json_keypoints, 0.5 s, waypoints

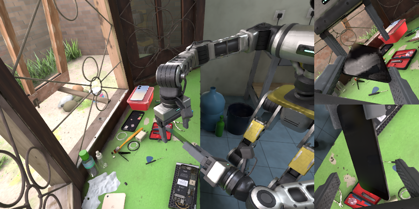R 577 -154 176, -1 6 -100, 100 6 -1, 86. L 572 -72 167, 7 -100 -1, -67 -5 -74, 66. Camera 807 162 586, -39 -71 -59, -84 54 -10
{"right": {"points": [578.0, -161.3, 295.8, 523.8, -157.6, 176.3, 629.7, -150.8, 175.6]}, "left": {"points": [563.5, 47.8, 167.4, 543.3, -73.8, 135.0, 601.1, -69.9, 198.6]}}

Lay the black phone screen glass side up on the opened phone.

{"right": {"points": [578.0, -161.7, 295.2, 528.2, -157.6, 175.8, 625.1, -151.4, 175.1]}, "left": {"points": [562.7, 46.2, 166.4, 531.7, -76.3, 165.4, 610.6, -70.7, 167.1]}}
